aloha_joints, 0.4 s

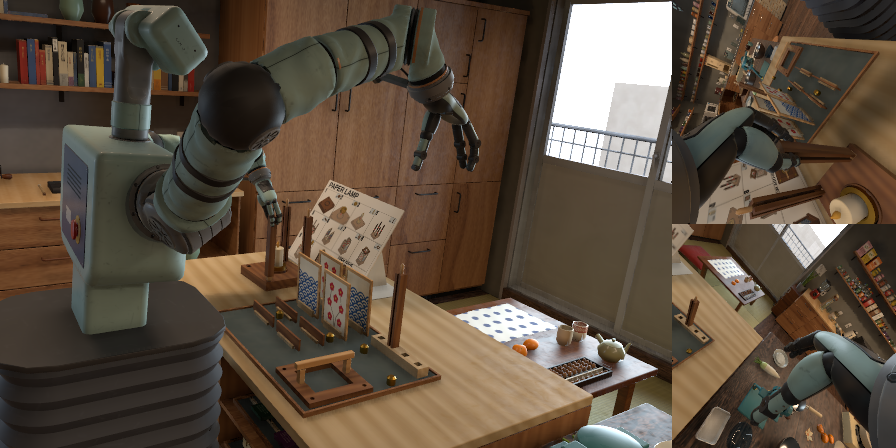R joints 36 128 -8 104 144 -83 42, 379 -407 525, 0 0 -100, 100 0 0, 81, tips 13 -10 103, 18 89 104, 3 89 105. L joints 45 77 -41 81 142 -82 -67, 498 388 208, 26 3 -96, 0 100 3, 15, tips 11 -26 106, 18 -54 106, 2 -53 105. Torso joints 307. Base. Camera -240 -1074 664, 53 81 -27, 85 -53 8
[0.793, 1.349, -0.715, 1.414, 2.477, -1.429, -1.169, 0.18, 0.011, -0.026, 0.106, 0.018, -0.054, 0.106, 0.002, -0.053, 0.105, 0.634, 2.232, -0.145, 1.822, 2.521, -1.441, 0.731, 1.00, 0.013, -0.010, 0.103, 0.018, 0.089, 0.104, 0.003, 0.089, 0.105, 0.307, 0.000, 0.000, 0.000]

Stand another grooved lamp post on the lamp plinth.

[0.767, 1.340, -0.709, 1.416, 2.457, -1.401, -1.194, 0.00, 0.012, -0.040, 0.102, 0.019, -0.047, 0.104, 0.003, -0.046, 0.103, 0.634, 2.231, -0.145, 1.822, 2.521, -1.441, 0.731, 1.00, 0.013, -0.010, 0.103, 0.018, 0.089, 0.104, 0.003, 0.089, 0.105, 0.307, 0.000, 0.000, 0.000]
